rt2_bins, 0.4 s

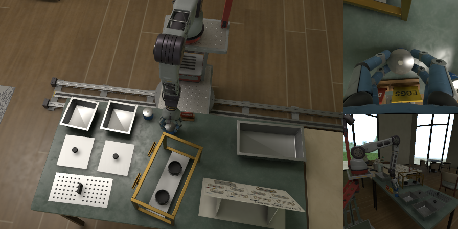R 550 -30 46, 28 0 -96, 0 -100 0, 42, tips 18 -29 147, 18 29 147, -18 30 146, -18 -30 146. Base. Camera 1267 83 1607, -45 -7 -89, -14 99 0

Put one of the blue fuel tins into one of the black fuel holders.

0 128 128 172 128 128 128 201 128 128 128 128 128 128 128 128 128 128 128 128 128 128 128
